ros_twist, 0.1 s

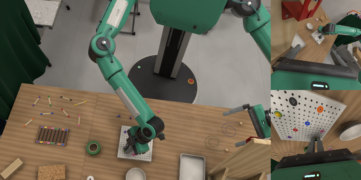R 745 -70 36, 28 -39 -88, 81 58 0, 9. L 628 291 281, 30 -75 -59, -67 -61 43, 110. Camera 1080 -4 1156, -49 -9 -87, -28 96 6

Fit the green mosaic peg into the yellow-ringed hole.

right_twist: {linear: {x: 0.006, y: -0.004, z: -0.003}, angular: {x: 0.42, y: 0.36, z: -0.01}}
right_gripper: {position: 0.008}
left_twist: {linear: {x: 0.000, y: 0.000, z: 0.000}, angular: {x: 0.00, y: 0.00, z: 0.00}}
left_gripper: {position: 0.110}
